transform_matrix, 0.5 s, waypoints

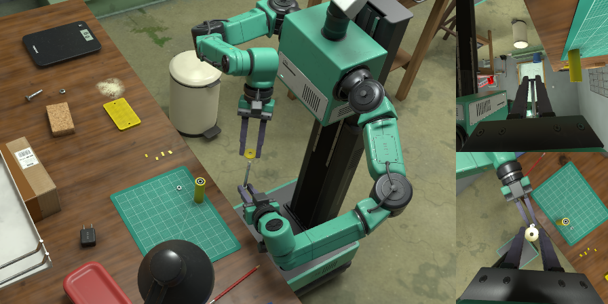R 391 148 194, 20 29 -94, 73 -68 -6, 29. L 402 169 71, -24 -88 -42, 97 -26 0, 14. Camera 991 853 1236, -40 -53 -75, -85 52 9
right matrix: 0.653 0.731 0.198 0.391 0.672 -0.680 0.294 0.148 0.349 -0.059 -0.935 0.194; gripper: 0.029
left matrix: 0.107 0.966 -0.235 0.402 0.403 -0.259 -0.878 0.169 -0.909 -0.001 -0.417 0.071; gripper: 0.014

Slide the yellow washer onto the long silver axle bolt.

right matrix: 0.670 0.727 0.154 0.405 0.666 -0.679 0.309 0.162 0.329 -0.104 -0.939 0.187; gripper: 0.000
left matrix: 0.107 0.966 -0.236 0.402 0.402 -0.259 -0.878 0.169 -0.909 -0.001 -0.416 0.071; gripper: 0.000
